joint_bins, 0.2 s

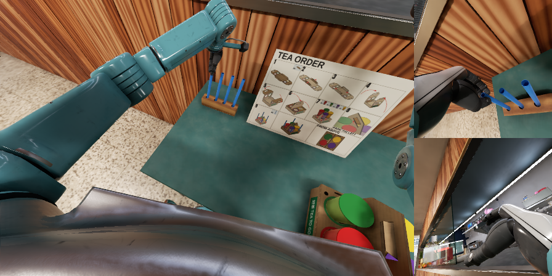R joints 66 33 -13 64 130 -46 -22, 672 -264 474, 27 96 0, 68 -18 71, 91, tips 15 -6 124, 21 100 125, 4 100 125. L joints 85 6 -63 58 32 -88 50, 673 95 183, -7 13 -99, -98 -18 5, 4, tips 15 -38 124, 23 -57 125, 6 -56 125. Torso joints 275. Base. Camera 147 13 533, 50 10 -86, 20 -98 0

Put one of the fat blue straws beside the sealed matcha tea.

128 128 128 128 128 128 128 242 128 128 128 128 128 128 128 128 128 137 124 132 123 130 122 123 0 128 128 128 128 128 128 128 127 128 128 128 128 128
